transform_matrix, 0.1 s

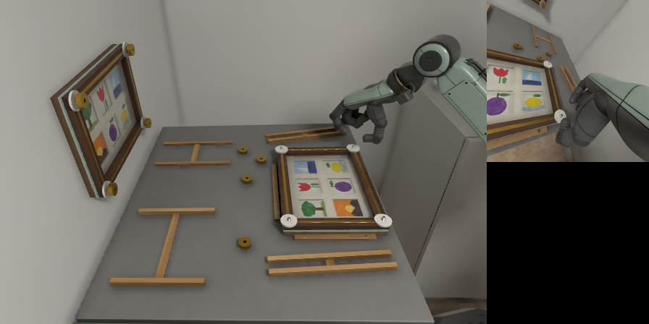R 567 79 843, 2 1 -100, 99 12 2, 24, tips 22 26 129, 22 86 130, 8 53 89, -13 49 79. Base. Camera 186 765 1306, 63 -52 -58, -66 -75 -4
matrix: -0.118 0.993 0.018 0.567 0.993 0.118 0.006 0.079 0.004 0.018 -1.000 0.843; gripper: 0.024; thumb: 0.022 0.026 0.129; index: 0.022 0.086 0.130; middle: 0.008 0.053 0.089; ring: -0.013 0.049 0.079
base: 0.000 0.000 0.000

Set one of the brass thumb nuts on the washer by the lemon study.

matrix: -0.119 0.993 0.015 0.567 0.993 0.119 0.006 0.079 0.004 0.015 -1.000 0.856; gripper: 0.023
